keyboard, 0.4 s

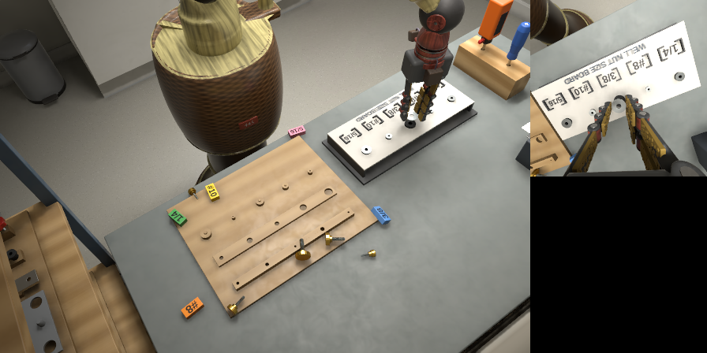R 290 798 740, -1 100 0, 98 1 20, 29. Base. Camera 891, -8 81 58, 100 9 0

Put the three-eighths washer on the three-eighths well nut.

> d2 f6 w1 x1
